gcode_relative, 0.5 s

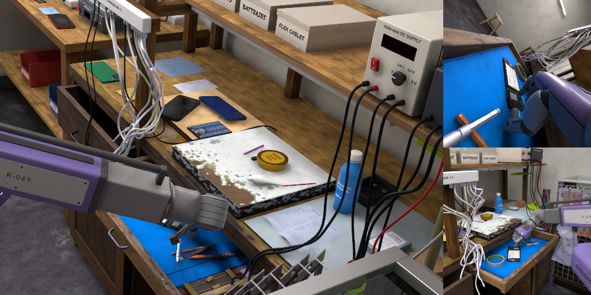R 501 338 15, 1 43 -90, -73 62 28, 15, tips 17 24 104, 17 71 105, 6 36 87, -9 32 78, -18 32 70. Camera 773 -900 934, -14 87 -48, 97 21 10

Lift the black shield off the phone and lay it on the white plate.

G91 G1 X-11.5 Y-0.9 Z-4.5 A-0.8 B0.4 C3.5 S14.8
